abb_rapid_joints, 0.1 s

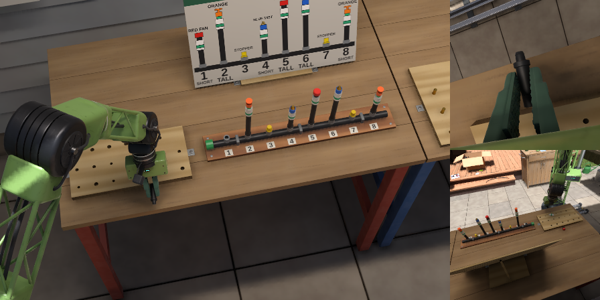R joints 5 47 102 -18 52 -18, 787 -128 49, -34 -22 -92, -46 89 -4, 14. Torso joints 641. Base. Camera 92 -615 1736, 47 18 -87, 33 -94 -1
MoveAbsJ [5.3,46.5,102.0,-18.4,51.9,-18.0], vmax, fine, tool0;
g_MoveTo 14.1;
Set_torso [641.2];
Set_base [0.0,0.0,0.0];

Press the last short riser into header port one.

MoveAbsJ [7.3,44.8,102.5,-17.5,41.0,-14.8], vmax, fine, tool0;
g_MoveTo 0.0;
